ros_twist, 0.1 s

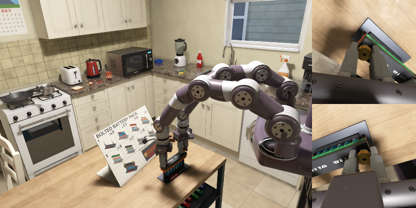R 493 37 111, -1 0 -100, -48 -88 1, 25. L 540 181 112, -1 0 -100, 20 -98 0, 25. Base. Camera 120 986 831, 44 -80 -40, -88 -46 -5

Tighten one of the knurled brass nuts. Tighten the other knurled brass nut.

right_twist: {linear: {x: 0.001, y: 0.000, z: 0.004}, angular: {x: 0.05, y: 0.03, z: 1.89}}
right_gripper: {position: 0.040}
left_twist: {linear: {x: 0.003, y: -0.003, z: -0.001}, angular: {x: 0.00, y: 0.00, z: 1.86}}
left_gripper: {position: 0.035}
cmd_vel: {linear: {x: 0.000, y: 0.000}, angular: {z: 0.00}}
